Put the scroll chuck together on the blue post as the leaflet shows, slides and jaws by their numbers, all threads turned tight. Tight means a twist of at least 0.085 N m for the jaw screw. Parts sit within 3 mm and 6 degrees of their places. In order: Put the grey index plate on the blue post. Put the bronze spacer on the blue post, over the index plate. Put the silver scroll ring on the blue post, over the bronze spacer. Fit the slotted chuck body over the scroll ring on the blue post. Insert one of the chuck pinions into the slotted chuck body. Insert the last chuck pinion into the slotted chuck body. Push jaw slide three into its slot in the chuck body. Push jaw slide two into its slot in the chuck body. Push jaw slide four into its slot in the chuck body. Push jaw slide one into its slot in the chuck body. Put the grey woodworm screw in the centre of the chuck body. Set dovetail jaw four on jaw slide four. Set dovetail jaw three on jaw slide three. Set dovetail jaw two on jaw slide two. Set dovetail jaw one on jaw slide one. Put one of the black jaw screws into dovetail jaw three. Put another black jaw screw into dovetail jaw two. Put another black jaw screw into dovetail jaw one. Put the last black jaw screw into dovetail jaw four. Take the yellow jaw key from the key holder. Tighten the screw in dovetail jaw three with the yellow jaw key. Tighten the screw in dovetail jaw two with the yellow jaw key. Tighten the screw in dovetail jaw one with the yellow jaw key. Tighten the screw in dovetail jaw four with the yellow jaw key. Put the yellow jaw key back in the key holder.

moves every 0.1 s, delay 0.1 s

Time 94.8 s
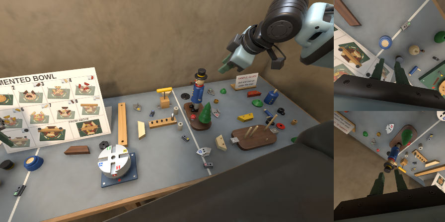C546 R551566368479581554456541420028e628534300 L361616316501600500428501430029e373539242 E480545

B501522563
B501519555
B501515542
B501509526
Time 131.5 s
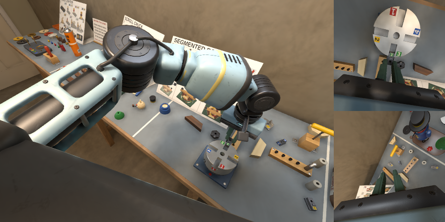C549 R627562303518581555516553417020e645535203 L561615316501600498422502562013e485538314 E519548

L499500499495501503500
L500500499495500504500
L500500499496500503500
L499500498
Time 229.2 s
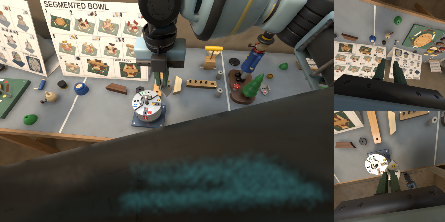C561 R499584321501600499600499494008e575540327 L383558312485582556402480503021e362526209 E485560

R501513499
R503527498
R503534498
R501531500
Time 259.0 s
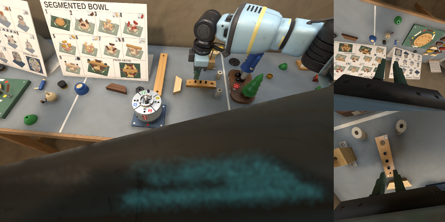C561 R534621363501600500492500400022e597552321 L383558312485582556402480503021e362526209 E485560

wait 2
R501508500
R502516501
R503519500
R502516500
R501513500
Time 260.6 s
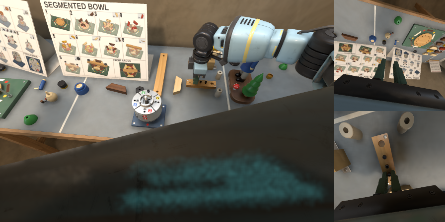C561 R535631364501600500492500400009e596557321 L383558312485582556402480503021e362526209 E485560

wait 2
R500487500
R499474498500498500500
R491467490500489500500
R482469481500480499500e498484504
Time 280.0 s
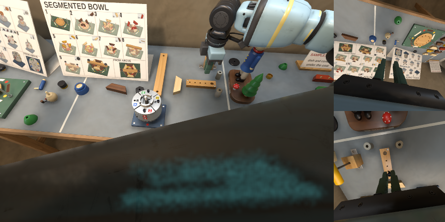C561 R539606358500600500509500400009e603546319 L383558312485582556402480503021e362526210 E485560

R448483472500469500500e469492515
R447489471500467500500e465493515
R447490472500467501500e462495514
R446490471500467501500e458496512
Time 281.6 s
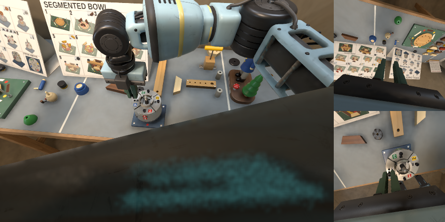C561 R474602322501600499600499492009e551545327 L383558312485582556402480503021e362526209 E485560

hold
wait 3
R500501500
R500503501
R500505502
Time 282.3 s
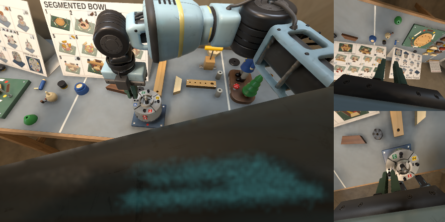C561 R474603322501600499600499492009e551545327 L383558312485582556402480503021e362526209 E485560

R500505501
R500505501
R500505500
R500506500
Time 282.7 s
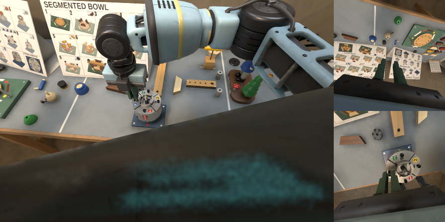C561 R474605323501600499600499492009e551547327 L383558312485582556402480503021e362526209 E485560

R500506500
R500505500
R500505500
R500505500
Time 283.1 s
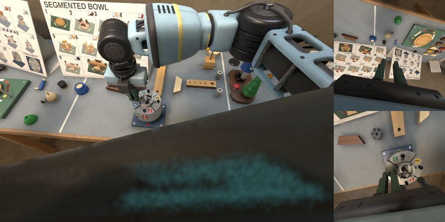C561 R474607323501600499600499492009e551548326 L383558312485582556402480503021e362526209 E485560

R500505500
R500500500
hold
hold
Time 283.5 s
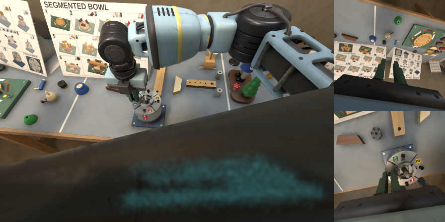C561 R474608323501600499600499492009e551548326 L383558312485582556402480503021e362526209 E485560

R500500501
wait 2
R500500501500500500510
R500500501501500500509
hold
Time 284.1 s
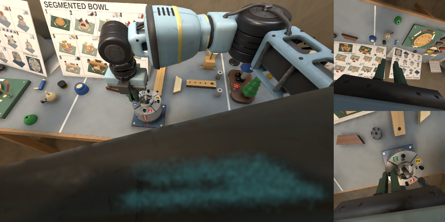C561 R474608323500600499600500492016e551548326 L383558312485582556402480503021e362526209 E485560

R501500500500500500500
hold
hold
R502485501
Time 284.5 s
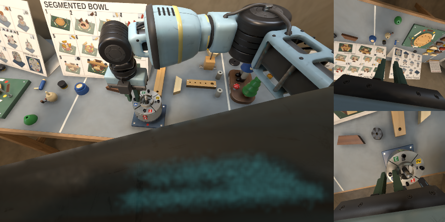C561 R474608323500600499600500492017e551548326 L383558312485582556402480503021e362526209 E485560

R505470503500502500500
R516463514500510500500
R530468526500517500520
R540482536500523500500
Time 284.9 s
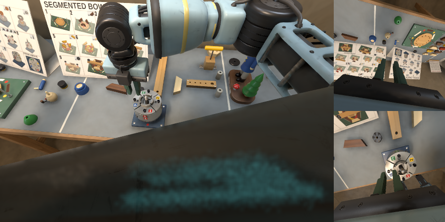C560 R479596327500600499598500482018e558542328 L383558312485581556402480503021e362526210 E485560

R544495542500527500500e540495501
R547501544500528499500e539497499
R547501544500528499500e536499497
R547501543500528500500e532500496
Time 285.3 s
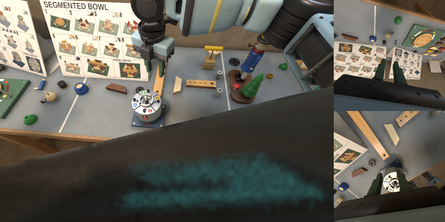C561 R498593345500600500584500445038e575541327 L383558312485582556402480503021e362526209 E485560

R547501544500528500500e529500495
R547502544500528500500e524500495
R546502543500528499500
R546501543501528499500
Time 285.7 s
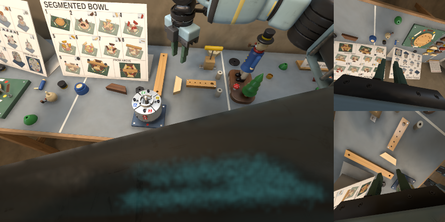C561 R518594364500600499554499416038e585541326 L383558312485581556402480503021e362526209 E485560

R546501543501528500500
R546501543500527500500
R544502541500526499500
R538503536501523499500
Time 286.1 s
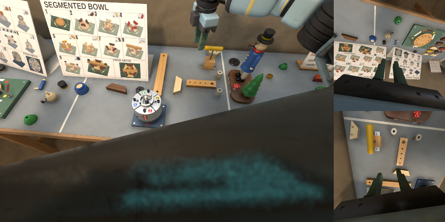C561 R538594383500600499515499401038e587542325 L383558312485581556402480503021e362526209 E485560

R530504528501518500500e493498503
R518508517501510500500
R508511508501504499500
R502508503500501499500
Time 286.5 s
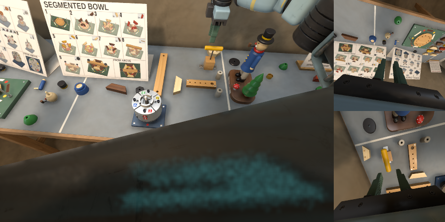C561 R550597393500600500492500400038e585542326 L383558312485582556402480503021e362526209 E485560

R499502501
hold
hold
hold
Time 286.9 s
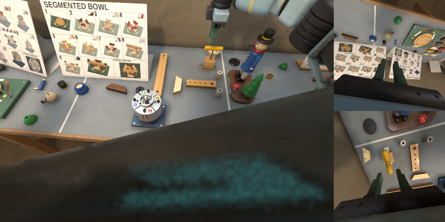C561 R550598394501600499492500400038e585543326 L383558312485582556402480503021e362526209 E485560

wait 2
R509510499
R517521498500500501500
R515531499
R507534500
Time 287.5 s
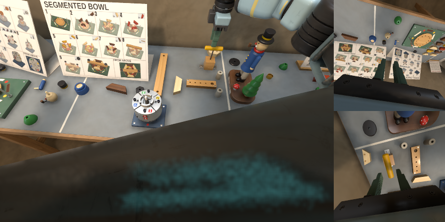C561 R554604393500600499492499400038e588547325 L383558312485582556402480503021e362526209 E485560

R501535500
R499531500
R499523500
R500515500
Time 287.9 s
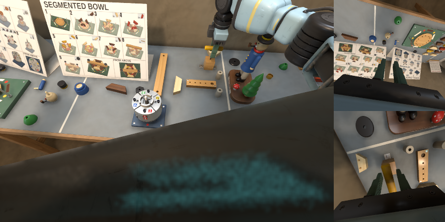C561 R555618393500600499492499400038e587553324 L383558312485582556402480503021e362526209 E485560

R501508500
hold
hold
hold
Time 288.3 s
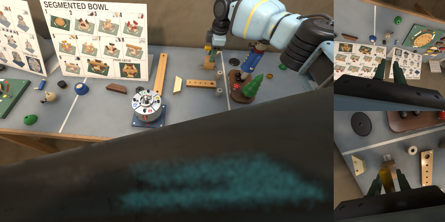C561 R555621393500600499492499400038e586554324 L383558312485581556402480503021e362526209 E485560

R500500500500500500462
hold
hold
hold
hold
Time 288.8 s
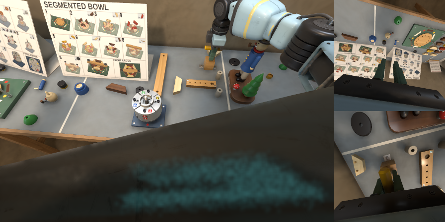C561 R555621393500600499492499400017e586554324 L383558312485582556402480503021e362526209 E485560

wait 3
R500485500e504490500
R500469499e507482500
R497457497e508478500
R491456492500499500500
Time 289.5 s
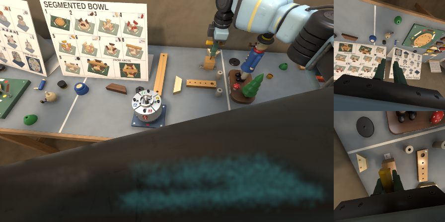C561 R554610393500600500492500400017e589548324 L383558312485581556402480503021e362526209 E485560

R478466481
R466479471
R461488465
R460489465e500494500
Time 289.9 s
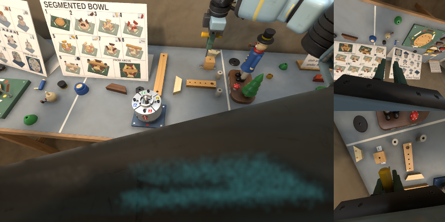C561 R542599382500600500493500400017e592544323 L383558312485582556402480503021e362526209 E485560

R459489465
R459489464
R460490464
R460489465
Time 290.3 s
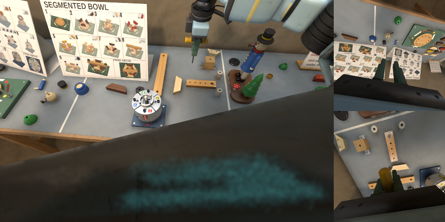C561 R525595366500600500492500400017e589542325 L383558312485582556402480503021e362526209 E485560

R459489465e480493506
R460489465e478492506
R460490465e475494505
R460489465e472494505
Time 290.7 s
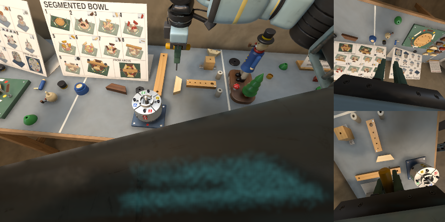C561 R507590351500600500492500400017e580539327 L383558312485582556402480503021e362526209 E485560

R460489465
R462491465499500499500
R465492469
R472496475500500500500
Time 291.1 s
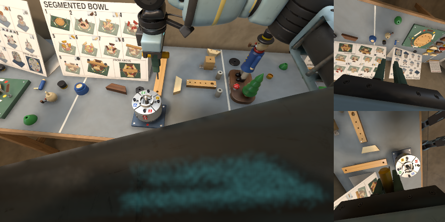C561 R491586336501600500492500400017e567537328 L383558312485582556402480503021e362526209 E485560

R483503485
R492508493
R498507498
R499503500
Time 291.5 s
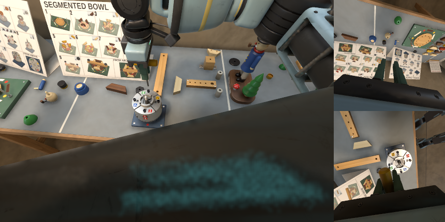C561 R486588332501600500492500400017e562538328 L383558312485582556402480503021e362526209 E485560

hold
R500500500
hold
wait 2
R500500500500488500500
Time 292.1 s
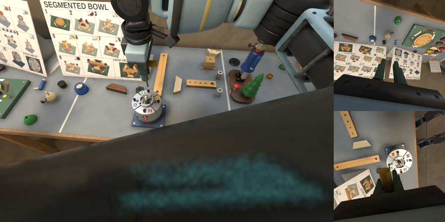C561 R486588332501600500492500400017e562538328 L383558312485582556402480503021e362526209 E485560

R500501500500474500500e500498500
R500501500500462500500
R500501501500454500500
R500502501500449500500
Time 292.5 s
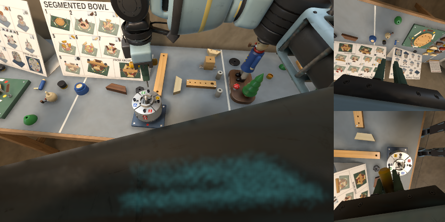C561 R486588332501600500535500406017e562539328 L383558312485582556402480503021e362526209 E485560

R500502500500448500500e501500500
R500501500500448501500
R500501500500448501500
R500502500500449500500
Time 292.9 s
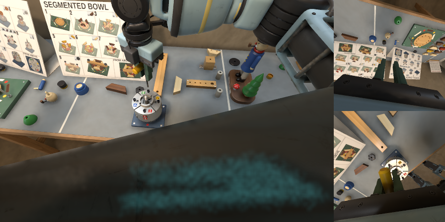C561 R486589332500600500591500458017e563540328 L383558312485582556402480503021e362526209 E485560

R500501500500452500500e499499500
R500501501500458500500
R500501501500465500500
R500501500500475500500
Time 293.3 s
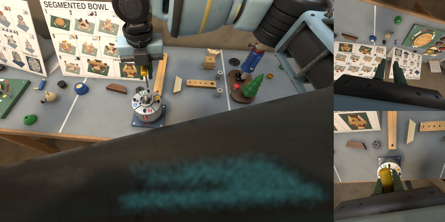C561 R486590332500600499597500524017e562540328 L383558312485581556402480503021e362526209 E485560

R500500500500485500500
R500500500500493500500
R500500500500497500500
hold
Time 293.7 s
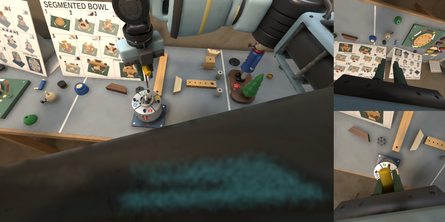C561 R486590332500600499590500543017e562540328 L383558312485582556402480503021e362526209 E485560

hold
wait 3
R500505500
R500509500
R500509500500501500500
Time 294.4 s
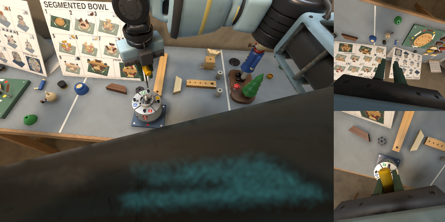C561 R486591332501600499590500543017e562541328 L383558312485582556402480503021e362526209 E485560

R500506499
R500505499
R500504499
hold
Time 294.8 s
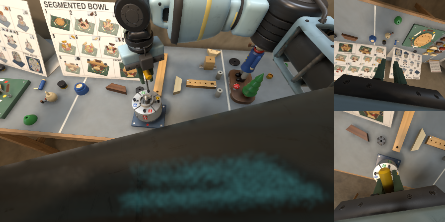C561 R486594332500600499591500542017e562543328 L383558312485582556402480503021e362526209 E485560

hold
R500500500
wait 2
R500500500500521500500e500497500
R500500500500543500500
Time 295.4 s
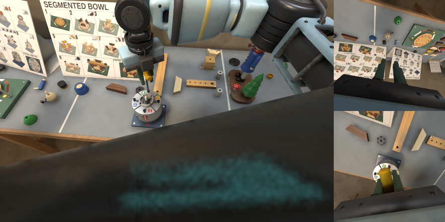C561 R486594332500600499595500531017e562542328 L383558312485582556402480503021e362526209 E485560

R500500500500551500500
R500500500500552500500
R500500500500552499500e499499500
R500500500500552499500
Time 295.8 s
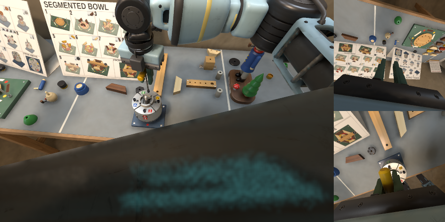C561 R486594332500600499590500456017e562543328 L383558312485582556402480503021e362526209 E485560

R500500500500552499500
R501500500500552500500e500499500
R501500500500552500500
R500500500500552499500
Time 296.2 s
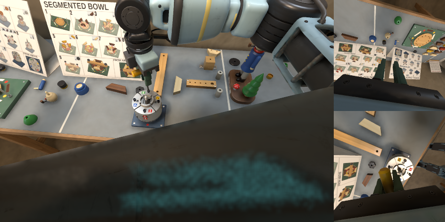C561 R486594332500600500533500406017e563543328 L383558312485581556402480503021e362526209 E485560

R500500500500552499500
R500500500500552499500e500499500
R501500499500552500500
R501500499500552500500
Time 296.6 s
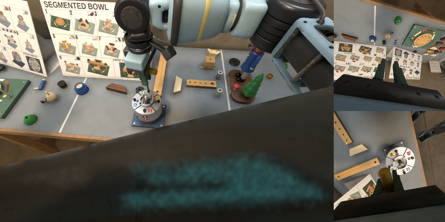C561 R486594332500600500457500410017e562543328 L383558312485582556402480503021e362526209 E485560

R501500499500552500500e500500500
R500500500499552499500
R500500500499552499500
R500500499500552500500e500499500
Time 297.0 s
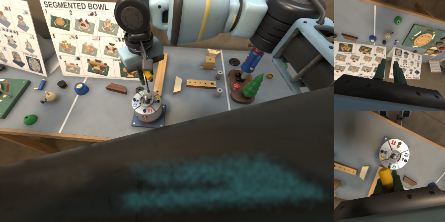C561 R486594332501600500406501466017e562543328 L383558312485582556402480503021e362526209 E485560

R500500499500552500500
R500500499500552500500
R500500499500552500500
R500500500499552500500e501499500
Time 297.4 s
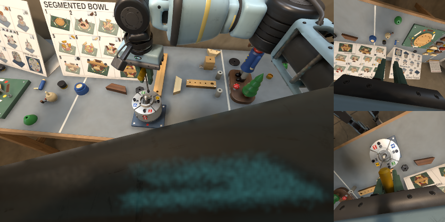C561 R486594332501600500409501542017e562544328 L383558312485582556402480503021e362526209 E485560

R500500500499552500500
R500499500500549500500
R500496500500531500500
R500494500500507500500
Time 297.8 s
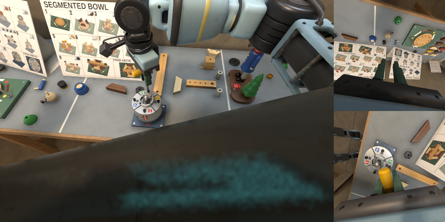C561 R486594332501600499454501589017e562544328 L383558312485582556402480503021e362526209 E485560

R500495500500479500500
R500498500500457500500
R500500500500447500500e501497500
R500500500500446500500
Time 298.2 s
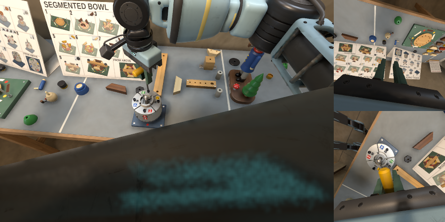C561 R486593332501600500416501554017e562543328 L383558312485582556402480503021e362526209 E485560

R500500500500446500500
R500500500500445500500
R500500500500445500500e501498500
R500500501499445500500
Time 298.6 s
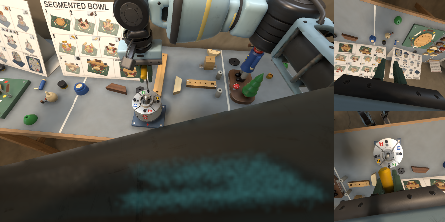C561 R486593332501600500406501465017e562543328 L383558312485582556402480503021e362526209 E485560

R500499501499445500500
R500500499500446500500
R500500500500446501500e501498500
R500500500500445500500
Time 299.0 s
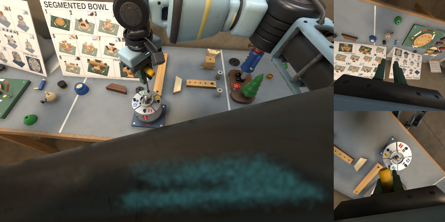C561 R486593332501600499452500412017e562543328 L383558312485582556402480503021e362526209 E485560

R500499500500445500500
R500500500500445500500
R500500500500445500500e501498500
R500500500500445500500
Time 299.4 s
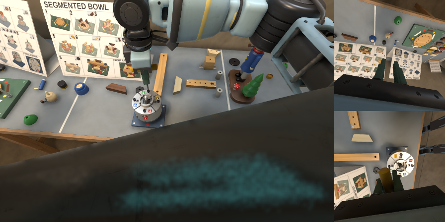C561 R486593332501600500541499409017e562542328 L383558312485582556402480503021e362526209 E485560

R500499500500446501500
R500500500500446501500e501499500
R500500500500445500500
R500500500500445500500
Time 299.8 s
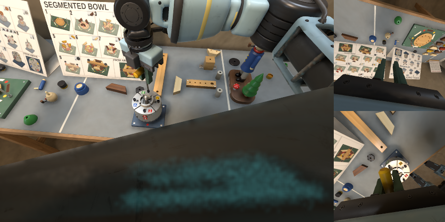C561 R486593332500600500591499458017e562542328 L383558312485581556402480503021e362526209 E485560

R500500500500445500500
R500500500500445500500e500498500
R500500500500445500500
R500500500500445500500
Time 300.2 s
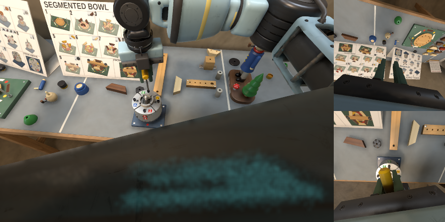C561 R486593332501600500592499538017e562542328 L383558312485582556402480503021e362526209 E485560

R500500500500446500500
R500500500500449501500e501498500
R500502500500468501500
R500504500500488500500
